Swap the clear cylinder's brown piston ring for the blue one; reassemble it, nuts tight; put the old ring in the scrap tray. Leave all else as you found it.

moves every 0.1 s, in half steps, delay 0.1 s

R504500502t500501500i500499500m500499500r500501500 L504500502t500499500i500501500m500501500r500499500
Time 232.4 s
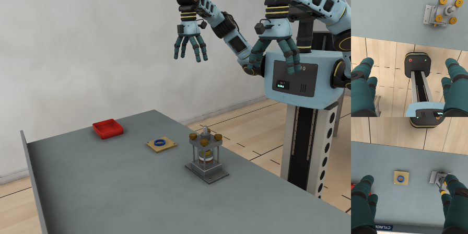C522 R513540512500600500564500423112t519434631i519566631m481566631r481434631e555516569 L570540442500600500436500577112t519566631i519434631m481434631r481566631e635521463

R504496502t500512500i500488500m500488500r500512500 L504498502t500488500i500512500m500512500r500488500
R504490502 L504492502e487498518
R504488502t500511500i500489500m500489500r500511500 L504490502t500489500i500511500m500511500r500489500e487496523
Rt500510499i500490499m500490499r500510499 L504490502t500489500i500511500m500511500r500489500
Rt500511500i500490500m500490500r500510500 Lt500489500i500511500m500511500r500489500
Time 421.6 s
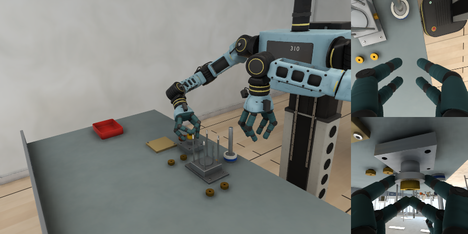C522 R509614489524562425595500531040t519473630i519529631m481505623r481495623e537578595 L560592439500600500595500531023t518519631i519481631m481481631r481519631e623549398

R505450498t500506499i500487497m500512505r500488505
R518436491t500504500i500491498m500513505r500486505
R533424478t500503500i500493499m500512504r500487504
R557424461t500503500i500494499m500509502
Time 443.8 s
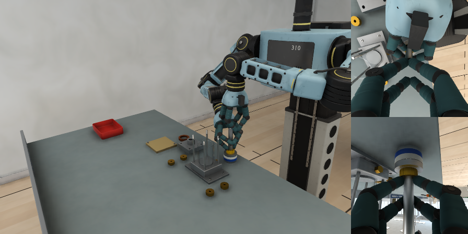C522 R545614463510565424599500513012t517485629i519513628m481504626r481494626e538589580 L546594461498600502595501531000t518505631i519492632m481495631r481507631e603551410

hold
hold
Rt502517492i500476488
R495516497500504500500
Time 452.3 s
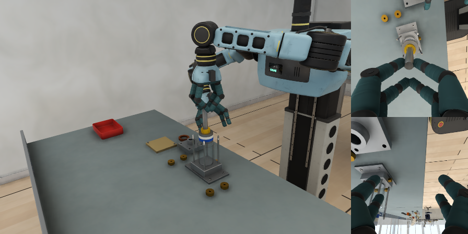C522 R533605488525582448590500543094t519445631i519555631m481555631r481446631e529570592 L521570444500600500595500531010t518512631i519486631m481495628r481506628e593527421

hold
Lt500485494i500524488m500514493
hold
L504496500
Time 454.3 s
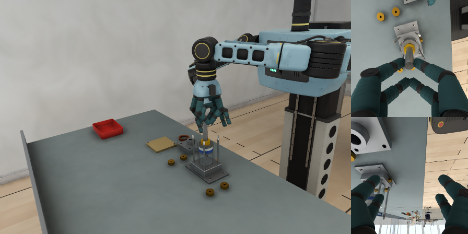C522 R533605488525582448590500543094t519445631i519555631m481555631r481446631e529570592 L521581445500600500595500531010t518512631i519486631m481495628r481506628e594532419

L506544501
L506534501
L504518500
L504508500
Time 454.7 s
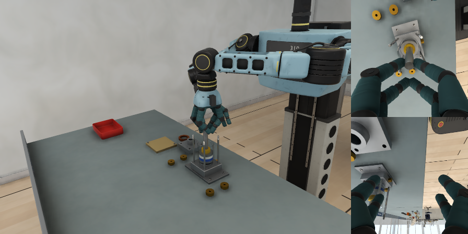C522 R533605488525582448590500543094t519445631i519555631m481555631r481446631e529570592 L522589445500600500595500531010t518512631i519486631m481495628r481506628e594536418

hold
hold
hold
R488502501509498504500 L503498499t500489495i500519491m500510494r500490495
R474504503515496510500 Lt500496499i500507498m500504499r500497499
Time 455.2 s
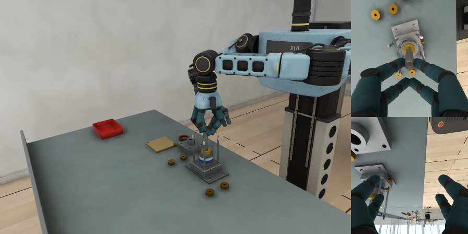C522 R533605488524582448590500543094t519445631i519555631m481555631r481446631e529570592 L522590445500600500595500531010t518512631i519486631m481495628r481506628e594537418

R458508504524494514500 Lt500501500i500499500m500499500r500501500
R447510504530492516500 L503496499t500503500i500497500m500497500r500503500
R442510505535492519500 L502484501t500505500i500495500m500495500r500505500
R438510504536492522500 L502472501t500506499i500494499m500491501r500508501
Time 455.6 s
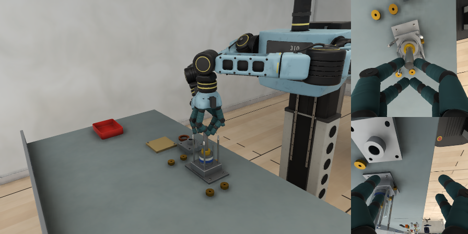C522 R526607489520590461589500546094t519445631i519555631m481555631r481446631e526570587 L522589445500600500595500531015t518515631i519484632m481493628r481508628e594537418

R438510504536492522500 L504462500t500504500i500497500m500490502r500509502
R440510505536492522500 L505462498500494500500t500504500i500496500m500489502r500510502
R442514505536490522500 L513470486500470500500t500506500i500495500m500489502r500511502
R446518505535490519500 L521482475500442500500
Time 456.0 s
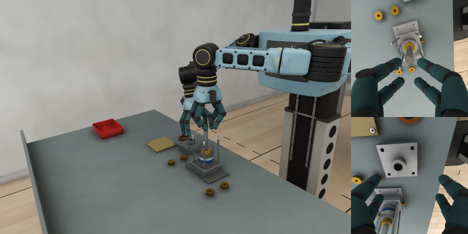C522 R515609490511597480586501551094t519445631i519555631m481555631r481446631e522569577 L522584445500600500595500533025t518521631i519479631m481482630r481518630e594534419

R463526502532492517500 L530490461500414500500
R482530500526494515500 L533494454500398500500m500497500
R496522500516496512500 L536496448500390500500
R500512500 L538496449500386500500r500501500
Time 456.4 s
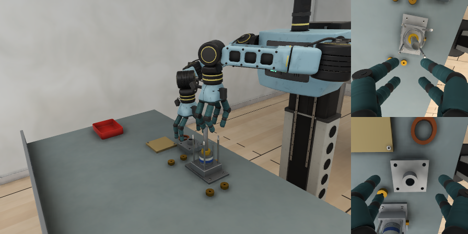C522 R509614491502600498584499555094t519445631i519555631m481555631r481446631e520568568 L526582438500600500569500572034t518525631i519475631m481476631r481524631e598533414

L538498449500384500500e538490467
R502500501502500501500 L537500451500384500500e537492469
L533510454500384500500
L531520457500386500500
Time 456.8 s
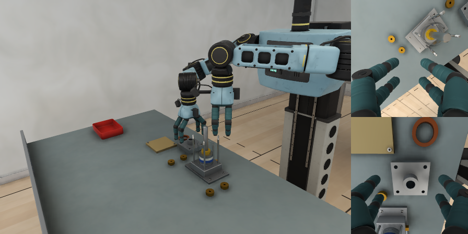C522 R509615491500600500583500555094t519445631i519555631m481555631r481446631e520568567 L532582430499600500511500599034t518525631i519475631m481475631r481525631e605532408

L525532466500386500500
L518538476500386500500
L511544485500384500500
L508546493500384500500
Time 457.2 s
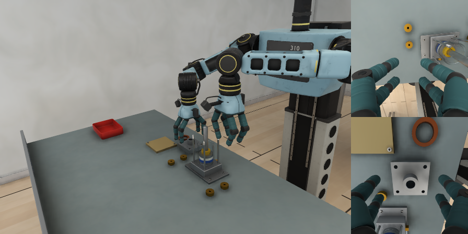C522 R509615491500600500583500555094t519445631i519555631m481555631r481446631e520568566 L535587425500600500448500586034t518525631i519475631m481475631r481525631e609534405

L506548496500384500500
L505550498500384500500
L503550499500384500500
L503550499500384500500
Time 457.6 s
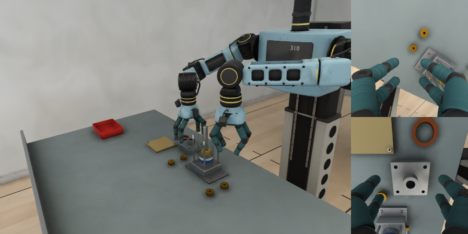C522 R509615491500600500583500555094t519445631i519555631m481555631r481446631e520568566 L536596424500600500407500536034t518525631i519475631m481475631r481525631e610537404

L503548499500386500500e496516503
L504548500500386500500e497516501
L503548499499384502500e496516503
L503548499499384502500e496518503
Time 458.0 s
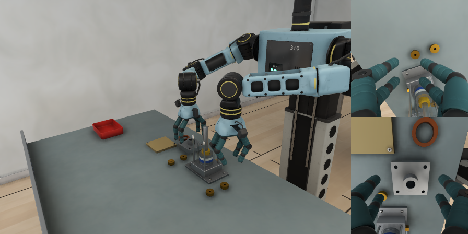C522 R509615491500600500583500555094t519445631i519555631m481555631r481446631e520568566 L536604423500600500404500472034t518525631i519475631m481475631r481525631e610540404

L503550499500384500500
L503550499502386501500
L503550499500386500500
L504548500500386500500
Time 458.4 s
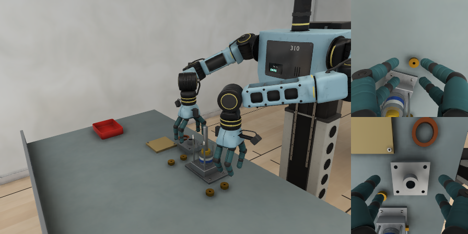C522 R509615491500600500583500555094t519445631i519555631m481555631r481446631e520568566 L536612423500600500441500419034t518525631i519475631m481475631r481525631e609543404

L504544500499394502500
L504538502499406502500
L502526501499436502500
L502512501500466500500
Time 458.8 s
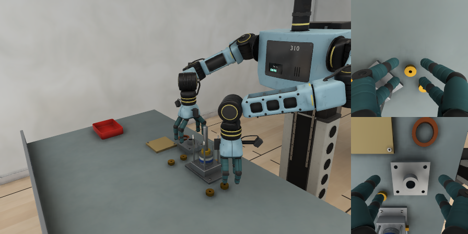C522 R509615491500600500583500555094t519445631i519555631m481555631r481446631e520568566 L536620423500600500496500400034t518525631i519475631m481475631r481525631e609547405

hold
L502500501
hold
hold
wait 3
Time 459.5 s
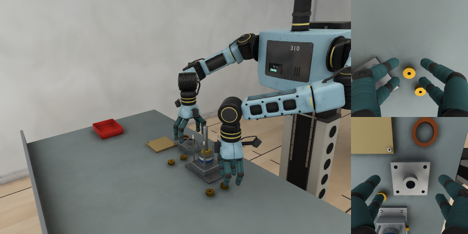C522 R509615491500600500583500555094t519445631i519555631m481555631r481446631e520568566 L536621423500600500505500400034t518525631i519475631m481475631r481525631e609548405

hold
R504512500
R506526501
R505542503
R504552502
R504550502
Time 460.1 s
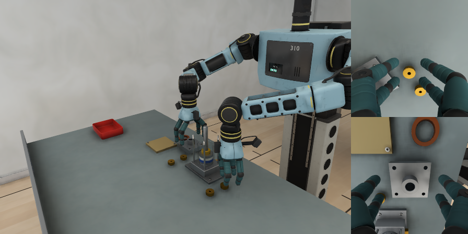C522 R509618491500600500583500555094t519445631i519555631m481555631r481446631e521570566 L536621423500600500505500400034t518525631i519475631m481475631r481525631e609548405

R504542502
R502526501
hold
R502504501
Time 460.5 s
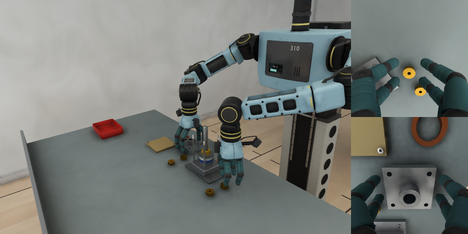C522 R509626491500600501584500555094t519445631i519555631m481555631r481446631e522572567 L536621423500600500505500400034t518525631i519475631m481475631r481525631e609548405

Rt500505500i500494500m500494500r500505500
Rt500503501i500494501m500494501r500505501
Rt500517501i500473501m500473501r500526501
Rt500504500i500495500m500496500r500503500
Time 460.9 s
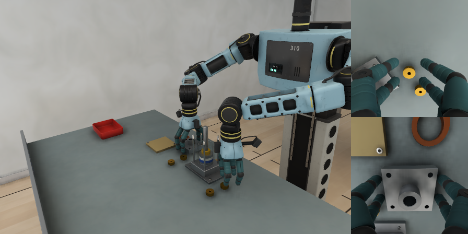C522 R509627491500600500583500555087t519448632i519551631m481551631r481448632e522572567 L536621423500600500505500400034t518525631i519475631m481475631r481525631e609548405

Rt500501499i500502499m500503499r500496499
Rt500509500i500483499m500483499r500517499
Rt500527497i500457491m500458491r500543492
Rt500541491i500439477m500439477r500561478
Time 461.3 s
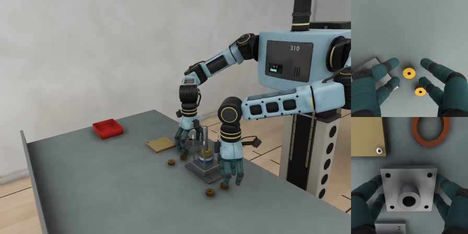C522 R509627491500600500583500555077t519453632i519546631m481546632r481452632e522572567 L536621423500600500505500400034t518525631i519475631m481475631r481525631e609548405

R502496501t500539491i500442478m500443478r500559479
R502486501t500534494i500447482m500448483r500553484
R502472501t500528496i500454487m500454488r500546489 L502498501
R502454501t500523498i500460491m500461492r500539493
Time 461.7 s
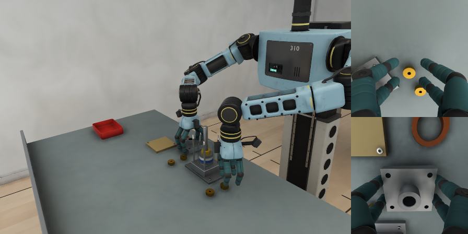C522 R509626491500600500583500555073t519455631i519544632m481544632r481455632e522572567 L536621423500600500505500400034t518525631i519475631m481475631r481525631e609548405

R503436499t500520499i500465494m500466494r500534495
R502410501t500518499i500468495m500469495r500531496
R503388499t500517500i500470496m500471496r500529497
R502374501e477446491
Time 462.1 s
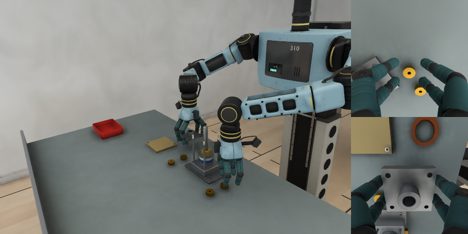C522 R509615491500600500583500555074t519454631i519544632m481544632r481454632e520569567 L536621423500600500505500400034t518525631i519475631m481475631r481525631e609548405

R503368499e473426492
R505366494500500500500t500520499i500467495m500467495r500533496e471406486
R510368480t500522498i500464493m500464493r500536494e475398474
R515382454t500523498i500463493m500463493r500538494e480396453
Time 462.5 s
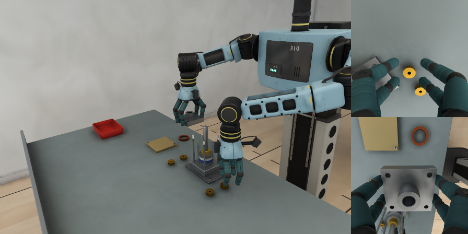C522 R509594491500600500583500555074t519454631i519544632m481544632r481454632e516558565 L536621423500600500505500400034t518525631i519475631m481475631r481525631e609548405

R522402426e488396428
R528432400t500522498i500464493m500464493r500536494e498414406 L502500501e496504503
R532458387m500465493e511440390 Le496498503
R535478377t500521499i500465494m500466494r500535495
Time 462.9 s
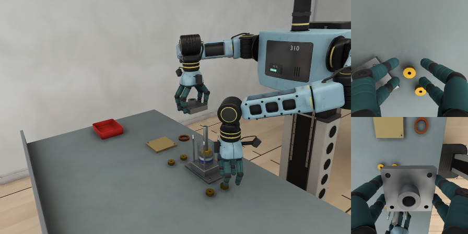C522 R512580478500600500583500555074t519454631i519544632m481544632r481454632e514542555 L536621423500600500505500400034t518525631i519475631m481475631r481525631e609548405

R535490375
R536496380t500520499i500466494m500467495r500534495
R533500389
R526510417
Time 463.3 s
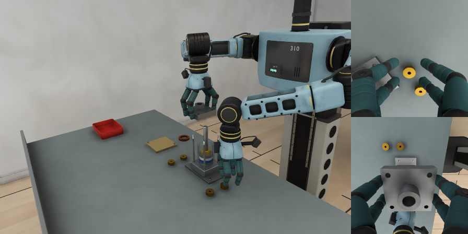C522 R518578458500600501584499555074t519454631i519544632m481544632r481454632e518537535 L536621423500600500505500400034t518525631i519475631m481475631r481525631e608547405

R517520451
R509518477
hold
hold
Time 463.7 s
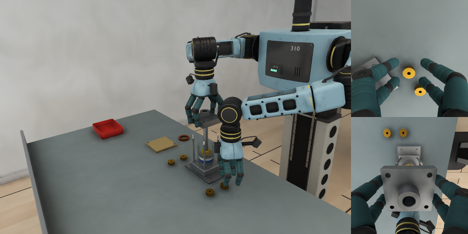C522 R520581449500600501583500555074t519454631i519544632m481544632r481454632e523537525 L536621423500600500505500400034t518525631i519475631m481475631r481525631e608547405

hold
hold
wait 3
R502496505
hold
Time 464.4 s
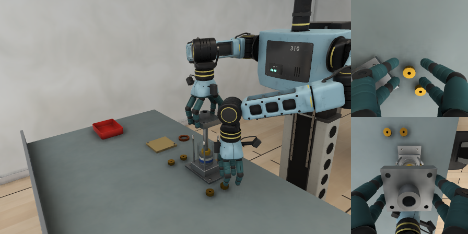C522 R520581449500600500583500555074t519454631i519544632m481544632r481454632e523538525 L536621423500600500505500400034t518525631i519475631m481475631r481525631e608547405

R500496504
hold
hold
hold
R503506504500502500500
